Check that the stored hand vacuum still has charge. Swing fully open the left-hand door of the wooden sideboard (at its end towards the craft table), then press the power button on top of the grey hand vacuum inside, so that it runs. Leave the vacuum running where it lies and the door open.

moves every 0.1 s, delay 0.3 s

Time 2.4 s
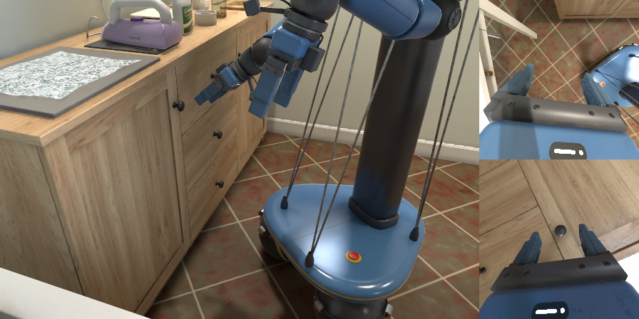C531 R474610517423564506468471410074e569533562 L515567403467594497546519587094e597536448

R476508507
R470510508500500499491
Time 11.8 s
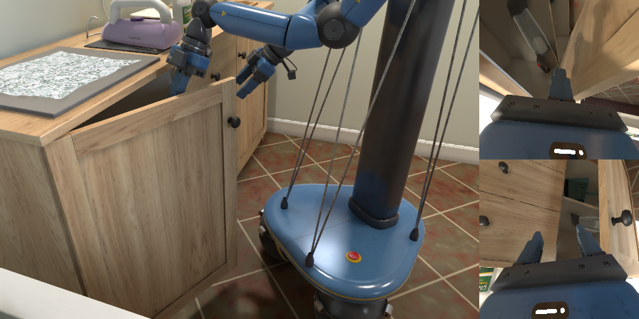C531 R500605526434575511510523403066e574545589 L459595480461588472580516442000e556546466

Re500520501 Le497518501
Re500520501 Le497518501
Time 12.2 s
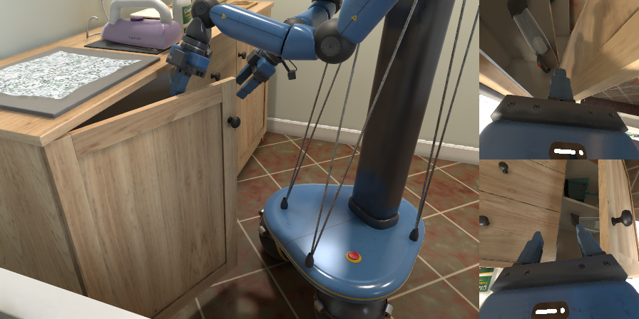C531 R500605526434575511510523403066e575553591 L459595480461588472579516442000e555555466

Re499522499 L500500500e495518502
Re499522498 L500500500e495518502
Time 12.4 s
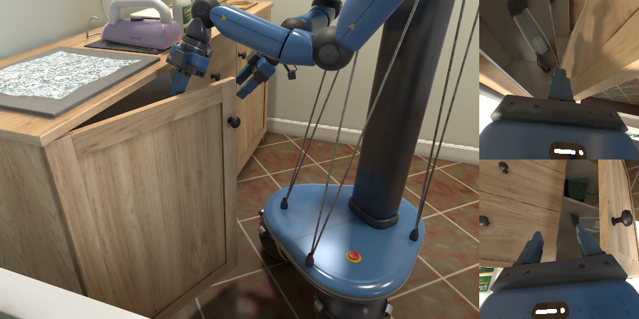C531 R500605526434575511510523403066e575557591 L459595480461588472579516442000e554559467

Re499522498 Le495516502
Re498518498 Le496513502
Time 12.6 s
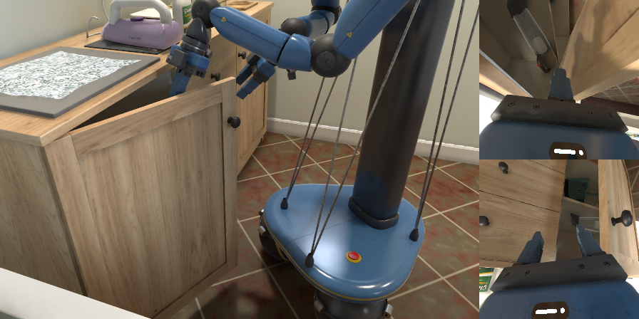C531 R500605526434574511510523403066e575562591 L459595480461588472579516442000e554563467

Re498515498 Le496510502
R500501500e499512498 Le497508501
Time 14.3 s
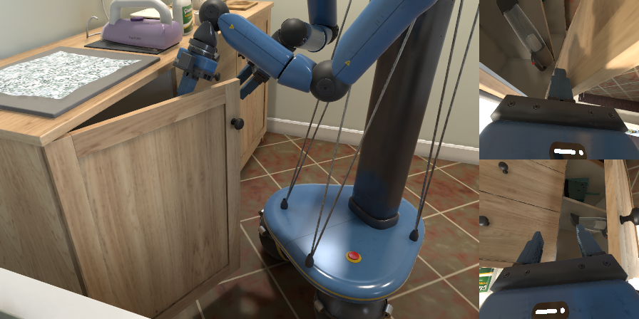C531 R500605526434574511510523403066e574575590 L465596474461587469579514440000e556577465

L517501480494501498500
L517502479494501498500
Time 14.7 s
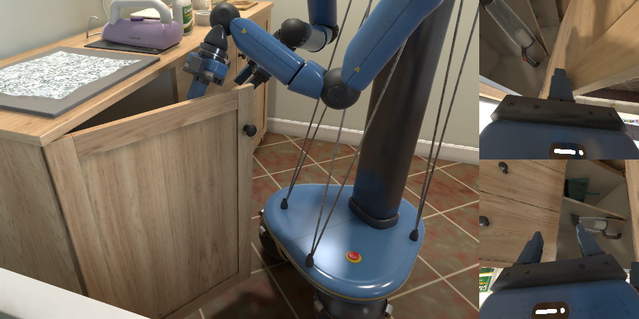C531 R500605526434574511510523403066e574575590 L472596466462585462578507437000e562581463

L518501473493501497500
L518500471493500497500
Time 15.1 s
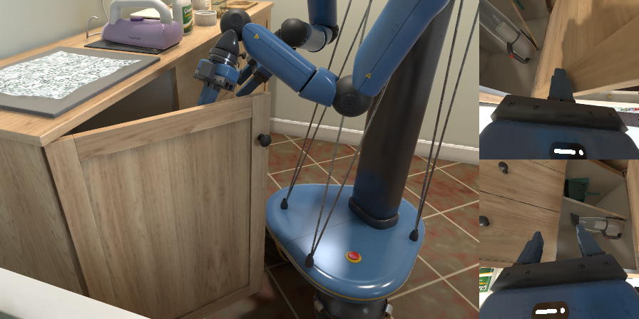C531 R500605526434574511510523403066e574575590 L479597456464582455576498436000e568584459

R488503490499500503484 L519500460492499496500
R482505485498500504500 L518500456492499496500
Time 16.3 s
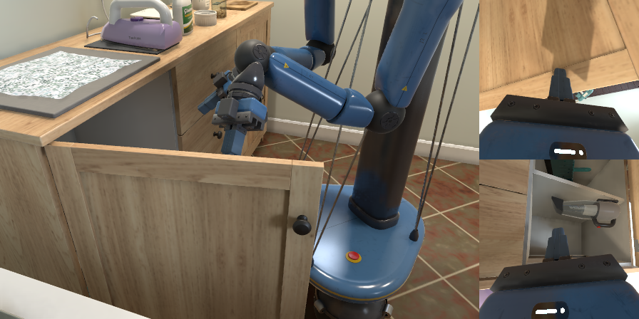C531 R474613505424565502511517402000e567587564 L496597402479569431577468444000e582588447

R461511466495493503500 L490499464498497502500
R460511466494493503500 L489499468498497503500
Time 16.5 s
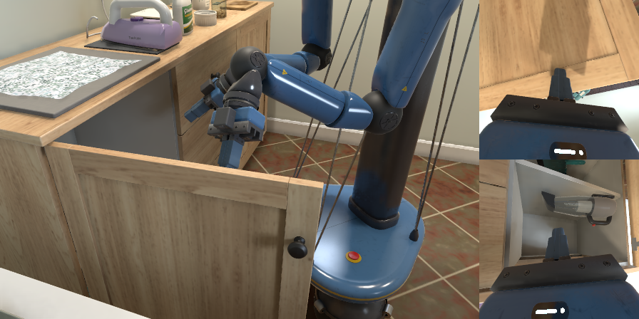C531 R462616496422562496516514402000e562588557 L495597388481567428579467448000e579587445

R460510467494494502500 L489499471499497503500
R461510467495494502500 L489499475499498503500
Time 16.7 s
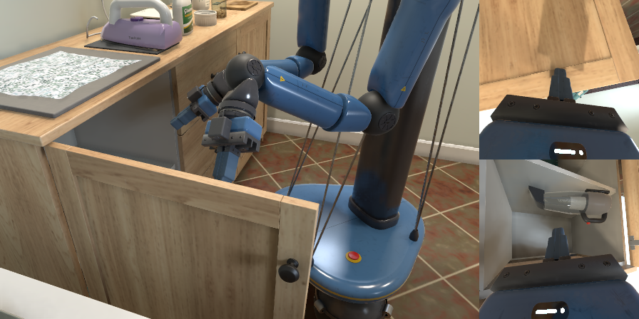C531 R453619489420560491519511402000e557589550 L493597379482566427581467451000e576587442

R461510467496493502500 L490499479499498503500
R462510468496493501500 L492500483
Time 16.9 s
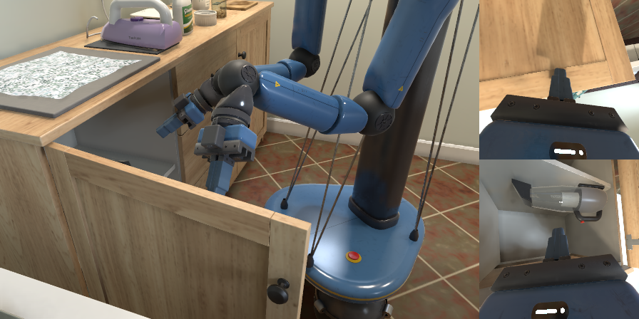C531 R444621482420557484524507403000e551590545 L491597372483564425582468453000e573586440

R465509470497494501500 L493500486500499502500
R470507474498495501500 L494499489500499502500
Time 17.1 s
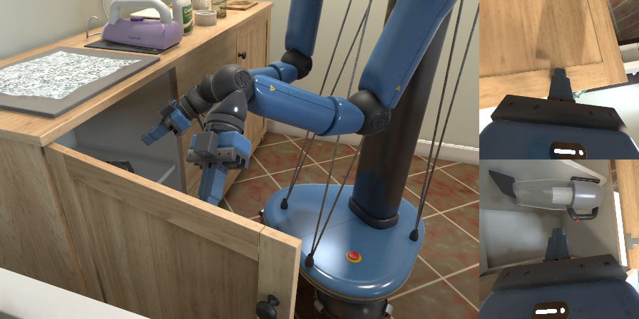C531 R437623477420556480527505404000e544589539 L489597367483564425584469455000e570584437

R475506478499495500500 L496500492500499502500
R481504483499496499500 L497499494
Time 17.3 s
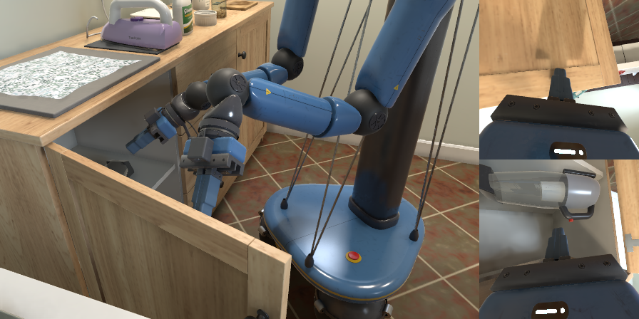C531 R427626468420554473533502406000e536587533 L487597362483563424585471456000e567583436

R486503488500497500500 L497499495
R492502494 L497499495499500501500
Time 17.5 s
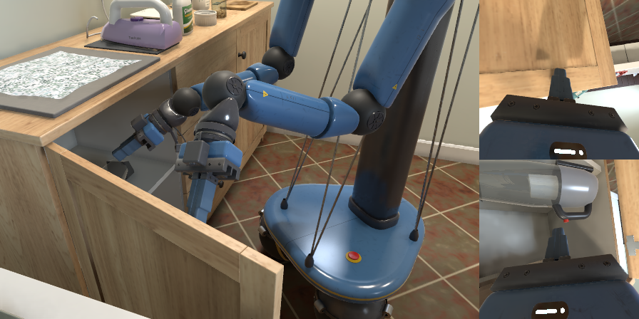C531 R419628462421553470536501407000e529585528 L485597359482563424586472457000e566582434

L497499495
hold
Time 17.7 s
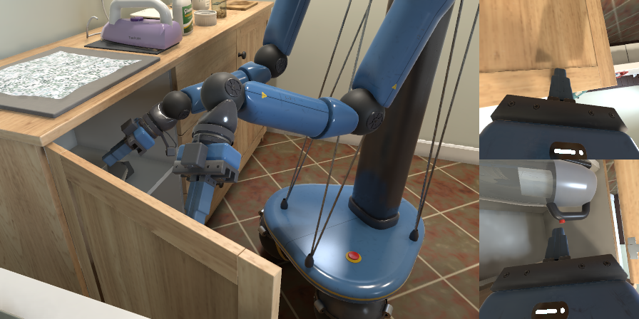C531 R415629458422553467539500408000e523582525 L485597358482563424586473457000e565582434

hold
hold
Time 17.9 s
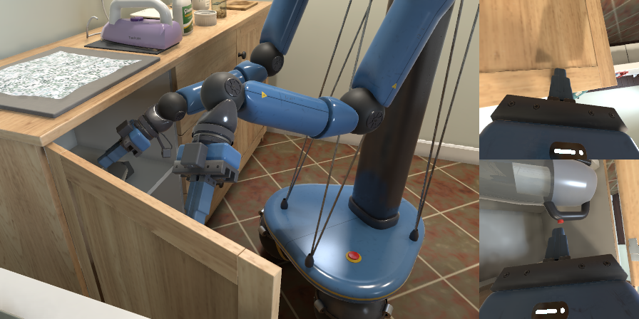C531 R413629457422553466540500409000e521581523 L485597358482563424586473457000e565582434

hold
R500501498
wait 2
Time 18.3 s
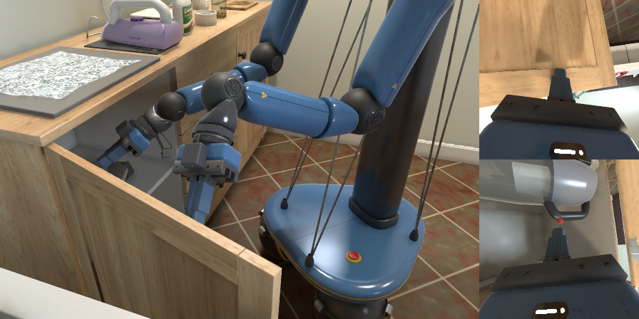C531 R413629457422553466541500409000e521581523 L485597358482563424586473457000e565582434

hold
R493502497 L499498498499500501510
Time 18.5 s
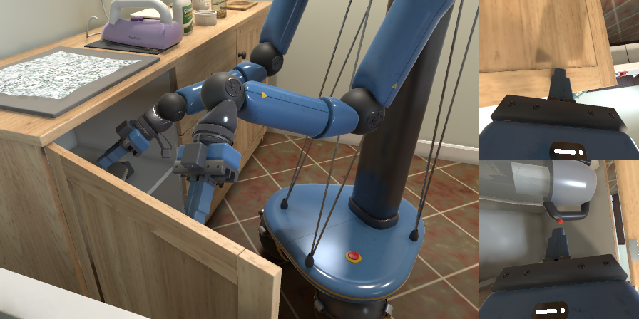C531 R413629457422553466541500409000e521581523 L485597358482563424586473457000e565582434

R486502494500501500500 L502497502499500501513
R482502492500502500500 L506496508
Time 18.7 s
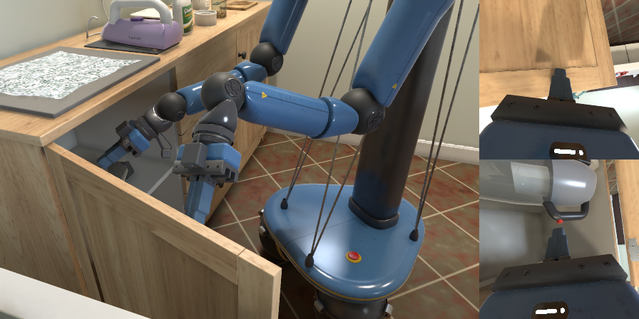C531 R413629457422553466541500409000e521581523 L485597358482563424586473457000e565582434

R481501492500502500500 L510495514500500500530
R482501492 L513492516
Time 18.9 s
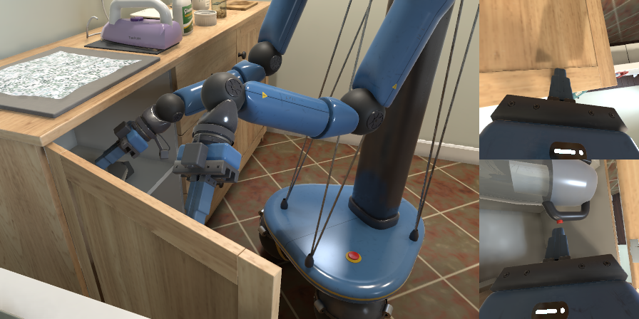C531 R411630456422553466540500408000e520580522 L485597358482563424586473457000e565582434

R484502493500501500500 L515490516500499500530
R487504495e483488488 L516488514
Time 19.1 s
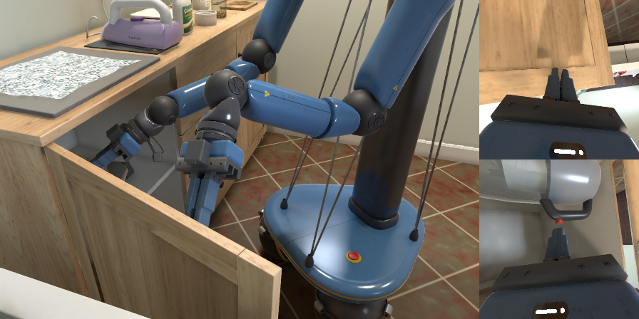C531 R406630454422553467539501408000e516578519 L486596360482562424586473457014e567583435

R490505495 L516485512500500500528
R495506497 L516484511
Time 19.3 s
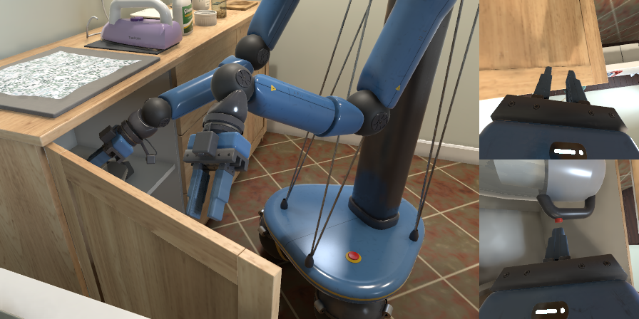C531 R402631452421553468538500408000e511574516 L489594364482562424586473457036e569584436

R499506499 L516484510500500500520
R501507501 L515486509
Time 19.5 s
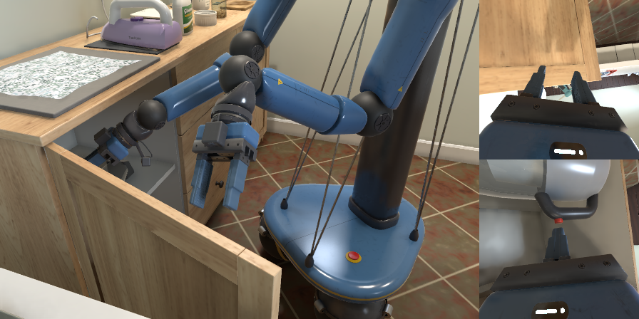C531 R400632451421553468538500407000e507571513 L493591367482563424587473457058e572585438

R500505500 L513487507500500500509
R500507500 L510489505
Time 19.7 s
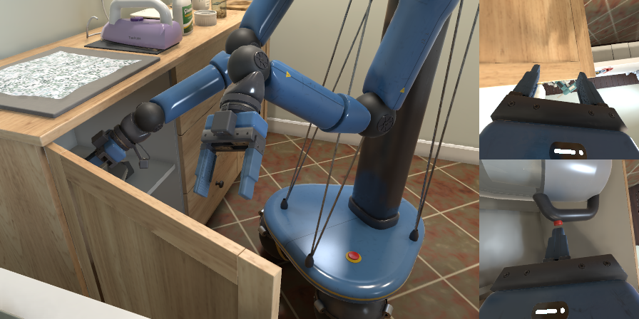C531 R399633451421553468538500407000e504569512 L496588369482563424586474457078e574586439

R501508500 L507493504
L503497503
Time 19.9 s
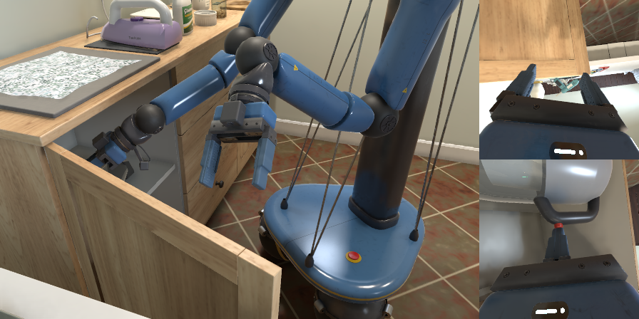C531 R399634451421552468538500407000e503568511 L500585371481563424586474457092e576587440

L500499501
hold
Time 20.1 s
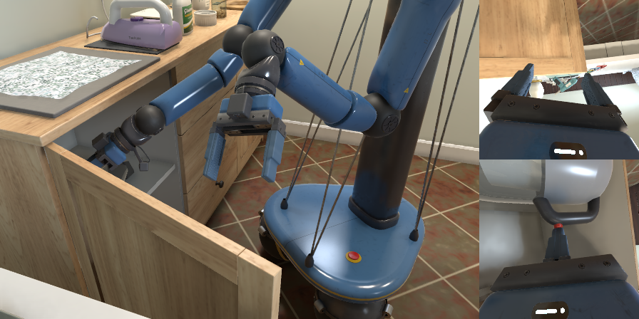C531 R399634450421552468538500407000e502566510 L502582372481563424586474457094e577587440

hold
hold
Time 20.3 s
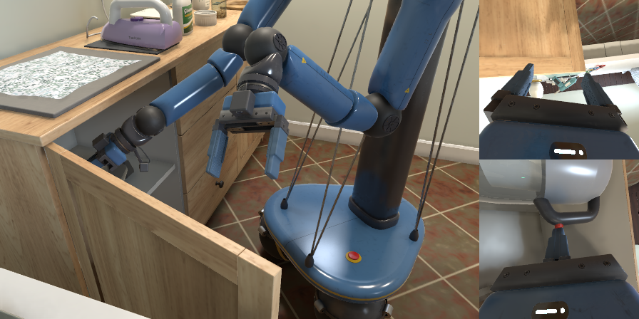C531 R399634450421551468538500408000e502566510 L503582373481563424586474457094e577587441

hold
L498501499
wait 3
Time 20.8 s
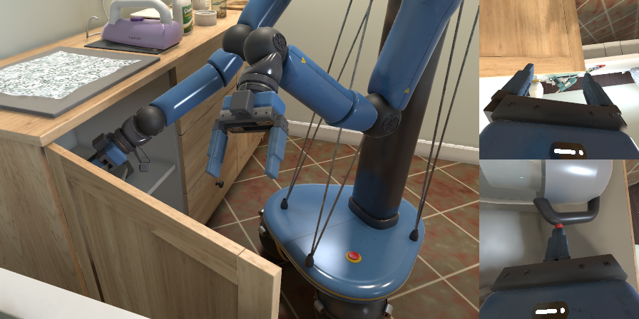C531 R399634450421551467538500408000e502566510 L503582373481563424586474457094e577587441

R501509503501501498500
R501510503
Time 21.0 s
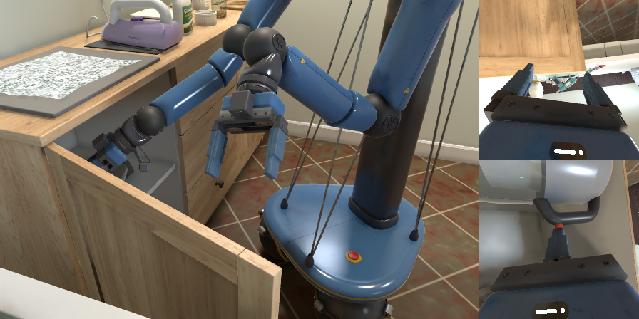C531 R399634450421551467538500408000e502566510 L502582373481563424586474457094e577587441

R502510502
R502508503
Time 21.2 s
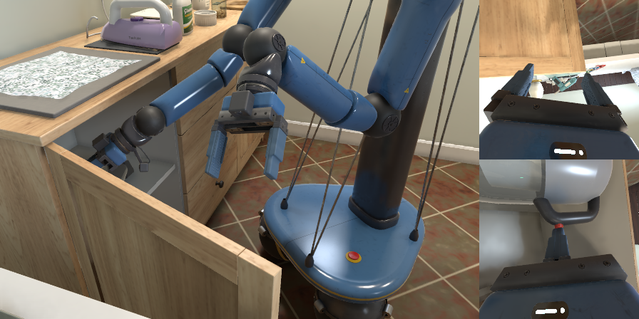C531 R399634450421551468538500407000e502566510 L502582373481563424586474457094e577587441

R502499503
R503491503
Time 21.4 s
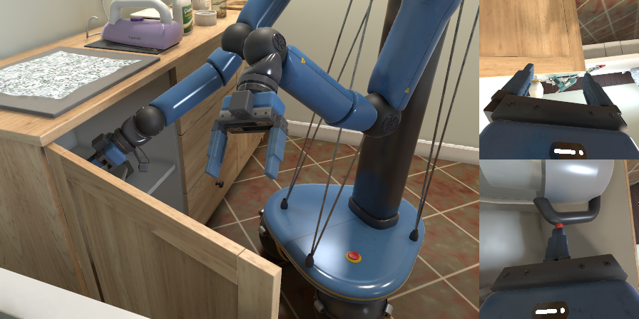C531 R398634450420551468537500407000e501565509 L502582373481563424586474457094e577587441

R508488503
R515490505500499501500
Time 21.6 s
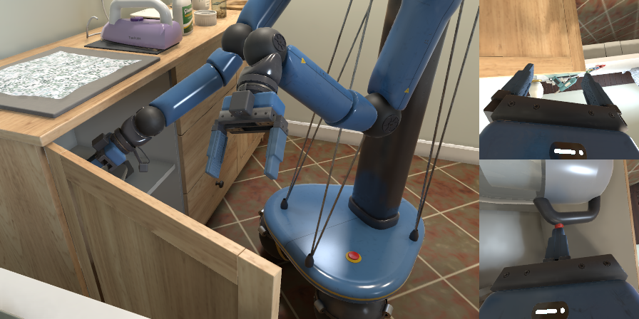C531 R399634450420552468537500407000e501565509 L502582373481563424586474457094e577587441

R522493508500498502500
R528494511500497502510
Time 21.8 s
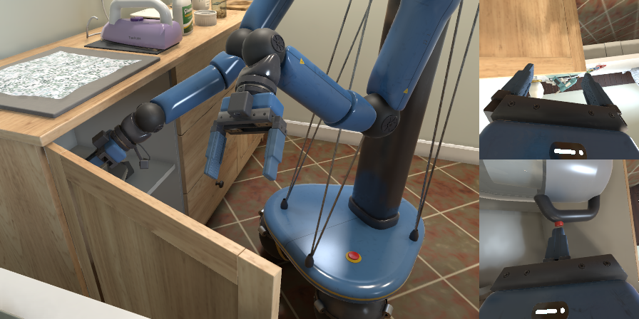C531 R399632451421553469537500407000e505569512 L502582373482563424586473457094e577587441

R535495514500496500508
R541495517500495499540
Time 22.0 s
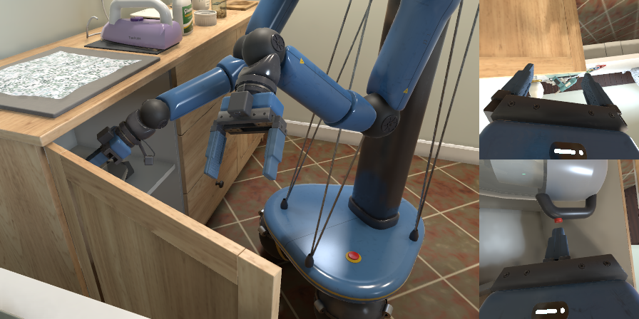C531 R403631452421552468538501407000e509573515 L502582373482563424586474457094e577587441

R544495518501494498540
R545495518501492497540
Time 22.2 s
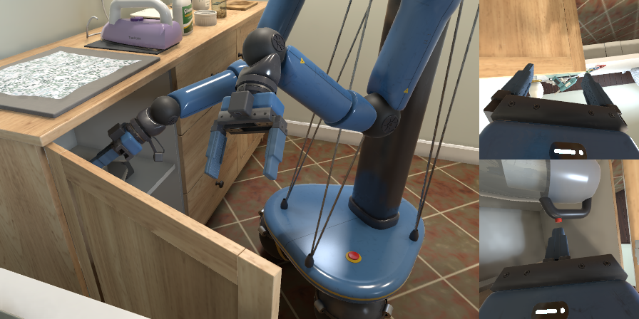C531 R410629455421551466540501409000e517579520 L502582373482563424586474457094e577587441

R542495516501491497540
R538495515501492498540
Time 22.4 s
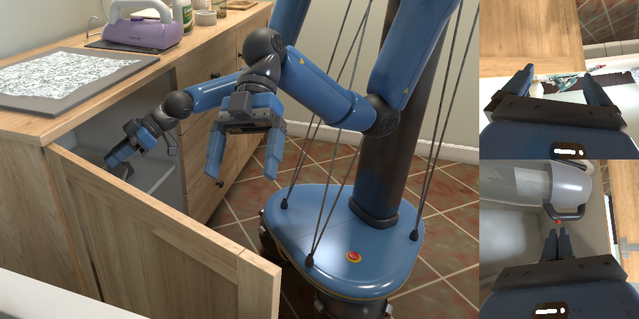C531 R420628459424553463544501410006e526584526 L502582373482563424586474457094e577587441

R531496513500493499540
R524497510500494500540
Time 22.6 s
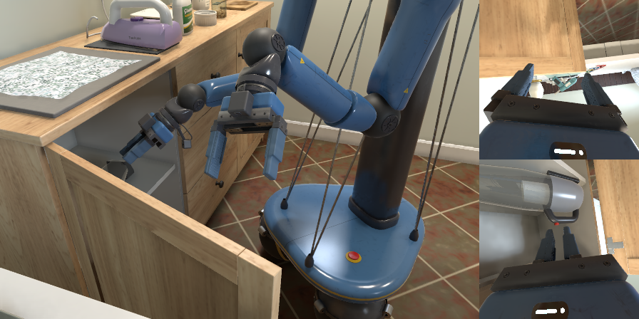C531 R430627462427555459550500413027e534587533 L502582373482563424586474457094e577587441

R513498505500497500540
R504500501500499500536
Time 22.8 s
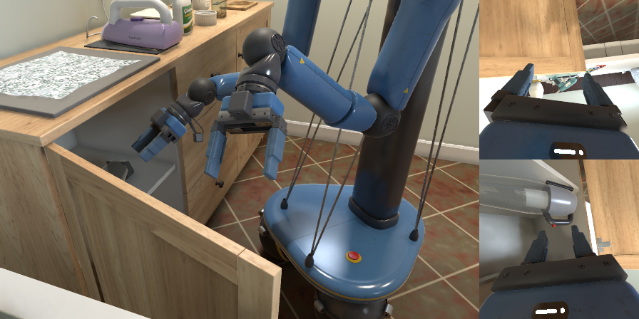C531 R438626465431556455555500416047e541589538 L502582373482563424586474457094e577587441

hold
hold
